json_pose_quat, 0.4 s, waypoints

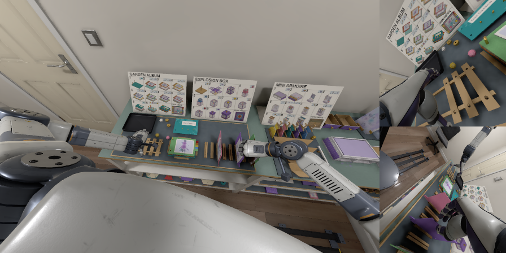R 468 -150 152, 35 7 -93, -25 97 -2, 14, tips 15 32 125, 21 61 125, 4 61 125, -13 62 122, -27 64 109. L 361 424 48, -7 16 -98, -94 -35 1, 96, tips 15 28 114, 21 -121 115, 4 -122 116, -12 -122 112, -28 -118 91. Base. Head 21 55. Camera 117 26 771, 54 20 -82, 36 -93 0
{"right": {"position": [0.468, -0.150, 0.152], "rotation": [0.182, -0.126, 0.975, 0.012], "gripper": 0.014, "thumb": [0.015, 0.032, 0.125], "index": [0.021, 0.061, 0.125], "middle": [0.004, 0.061, 0.125], "ring": [-0.013, 0.062, 0.122], "little": [-0.027, 0.064, 0.109]}, "left": {"position": [0.361, 0.424, 0.048], "rotation": [0.046, -0.819, 0.567, 0.074], "gripper": 0.096, "thumb": [0.015, 0.028, 0.114], "index": [0.021, -0.121, 0.115], "middle": [0.004, -0.122, 0.116], "ring": [-0.012, -0.122, 0.112], "little": [-0.028, -0.118, 0.091]}, "base": [0.000, 0.000, 0.000], "head": [0.364, 0.958]}

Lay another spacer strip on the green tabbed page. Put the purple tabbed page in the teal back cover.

{"right": {"position": [0.470, -0.150, 0.121]}, "left": {"position": [0.361, 0.425, 0.025], "rotation": [0.050, -0.820, 0.566, 0.071], "thumb": [0.015, 0.026, 0.116], "index": [0.021, -0.119, 0.116], "middle": [0.004, -0.120, 0.117], "ring": [-0.012, -0.121, 0.113], "little": [-0.029, -0.116, 0.093]}}
